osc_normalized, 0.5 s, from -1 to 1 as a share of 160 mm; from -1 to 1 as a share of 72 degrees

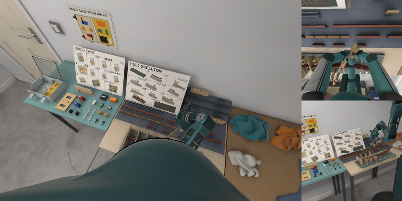R 428 -116 947, 7 2 -100, -64 -76 -6, 2, tips 0 -13 153, 6 3 151, -6 4 151. Base. Camera 98 11 1716, 52 9 -85, 16 -99 0

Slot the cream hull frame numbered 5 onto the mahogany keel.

[-0.510, 0.381, -0.241, 0.003, 0.019, 0.363, 0.98, 0.000, 0.000, 0.000, 0.000, 0.000, 0.000, 0.000, 0.000, 0.000, 0.000, 0.000, 0.000]
